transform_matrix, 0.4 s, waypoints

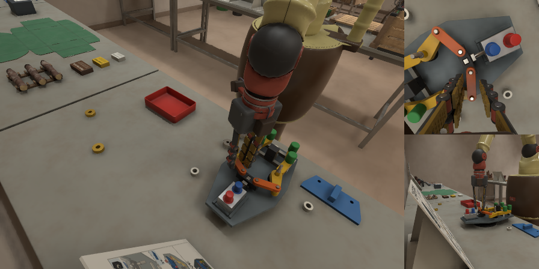R 583 118 93, 0 0 -100, 88 -48 0, 29. Base. Camera 927 225 504, -60 -39 -70, -61 79 8
matrix: 0.479 0.878 0.002 0.583 0.878 -0.479 -0.002 0.118 -0.001 0.003 -1.000 0.093; gripper: 0.029
base: 0.000 0.000 0.000

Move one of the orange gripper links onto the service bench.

matrix: 0.487 0.874 0.001 0.583 0.874 -0.487 -0.003 0.118 -0.002 0.002 -1.000 0.093; gripper: 0.008
